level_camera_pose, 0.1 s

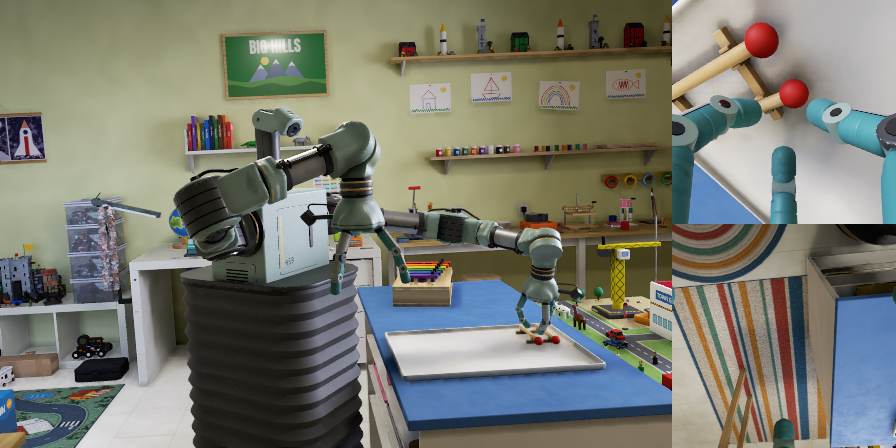R 33 227 1127, 0 100 0, 54 0 84, 142, tips 0 -82 147, 71 41 147, -71 41 147. L 529 493 1676, -2 97 25, 4 25 -97, 35, tips 0 26 146, 22 -13 147, -21 -13 146. Base. Camera 557, -1 11 99, 100 5 0
R508557532500600500554500584142t500500500i500500500m500500500 L632623669498597525504525403035t500500500i500500500m500500500 B500500500

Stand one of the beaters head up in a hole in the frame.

L633624668499597524504524403035i501500500
